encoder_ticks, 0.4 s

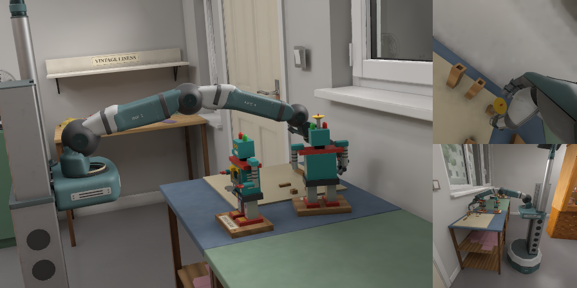R joints 10 70 41 33 0, 841 -116 67, 0 0 -100, 99 -17 0, 52, tips 16 13 124, 24 81 126, 6 81 126. Torso joints 558. Base. Camera -36 -1516 557, 32 92 -22, 94 -34 -8
2156,2839,2515,2420,2050,52,16,13,124,24,81,126,6,81,126,558,0,0,2048

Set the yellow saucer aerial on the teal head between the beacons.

2157,2841,2514,2418,2050,42,15,18,124,24,76,126,6,76,126,558,0,0,2048
